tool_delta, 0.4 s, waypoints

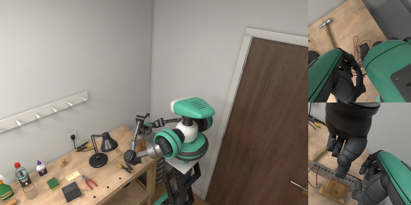R -35 1162 1359, -24 97 -1, -70 -17 69, 7, tips 17 31 107, 18 63 108, 6 43 73, -10 41 62, -22 40 57. L -60 1163 1327, 41 89 -17, 66 -42 -62, 0, tips 17 -38 106, 20 -51 108, 6 -44 67, -10 -41 60, -21 -40 54. Base. Camera 1406, 2 52 85, 100 -3 0

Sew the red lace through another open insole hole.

R481501491500500498501t500500500i500500499m500500500r500500503l500500501 L502503494500502501501t503488493i502512491m500500499r499500499l500500499 B500500500
